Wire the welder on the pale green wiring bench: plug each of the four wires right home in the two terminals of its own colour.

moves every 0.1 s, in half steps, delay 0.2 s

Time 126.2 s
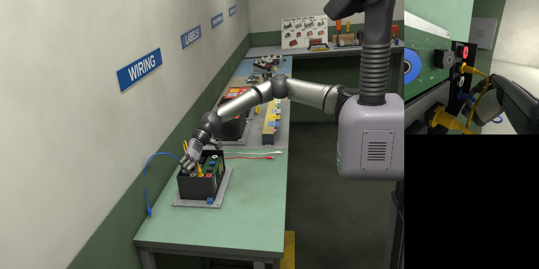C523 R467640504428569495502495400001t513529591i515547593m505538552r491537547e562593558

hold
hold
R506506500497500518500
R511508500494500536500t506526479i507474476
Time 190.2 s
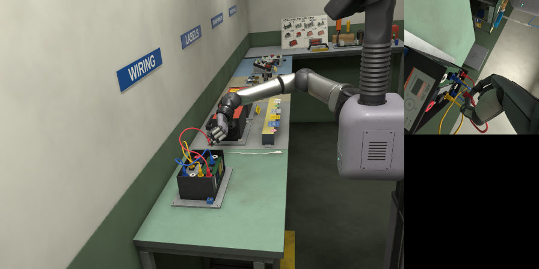C523 R489629531419548466538500408000t518529591i515546592m506538553r491536547e586595572

R476532501
R492522499
hold
hold
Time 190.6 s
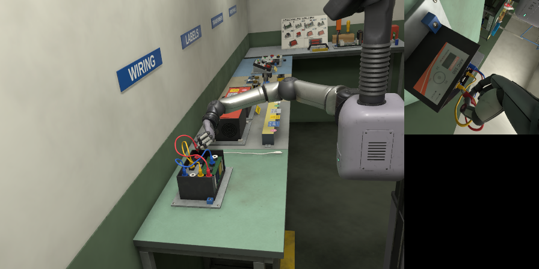C523 R478635533420541457547500412000t518529591i515546592m506538553r491536547e573600566

hold
hold
hold
hold
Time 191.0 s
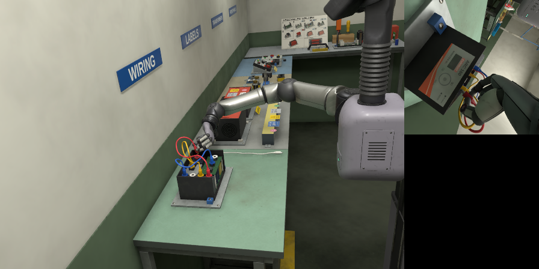C523 R478636533419541457547500412000t518529591i515546592m506538553r491536547e573600566

Rt501524482i506477479
hold
hold
hold
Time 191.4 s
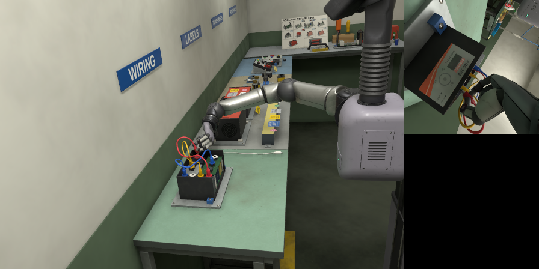C523 R478636533419541457547500412000t517529591i515546592m506538553r491536547e573600566

R500500500506500502500
R497500501509500504500
R497502501510500506500
R496502499510500506500
R498506499
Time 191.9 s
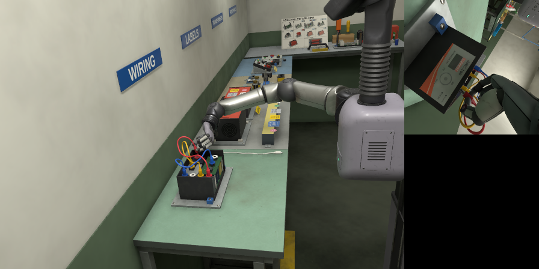C523 R478636533419541458547503412000t517529591i515546592m506538553r491536547e573600566

R499508497
R499510497
R501510498
R503508499
